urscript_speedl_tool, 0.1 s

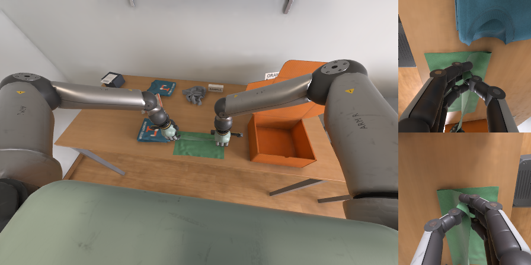R 131 667 366, 13 98 14, -12 15 -98, 0, tips 0 -4 144, 23 -1 145, 0 10 150, -23 1 145. L -138 667 402, 17 98 14, 12 -16 98, 0, tips 0 7 146, 23 5 144, 0 -8 149, -23 3 145. Base. Head 7 57. Camera 1571, 0 84 54, 100 0 0

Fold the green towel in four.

speedl(in_tool([-0.007, 0.077, 0.059, 0.11, -0.04, 0.01]), a=5) # right
rq_move(255) # right
set_thumb([0.000, 0.000, 0.000]) # right
set_index([0.000, 0.000, 0.000]) # right
set_middle([0.000, 0.000, 0.000]) # right
set_ring([0.000, 0.000, 0.000]) # right
speedl(in_tool([0.004, -0.076, 0.063, -0.05, 0.05, 0.03]), a=5) # left
rq_move(254) # left
set_thumb([0.000, 0.000, 0.000]) # left
set_index([0.000, 0.000, 0.000]) # left
set_middle([0.000, 0.000, 0.000]) # left
set_ring([0.000, 0.000, 0.000]) # left
set_base([0.000, 0.000, 0.00])
set_head([0.00, 0.00])
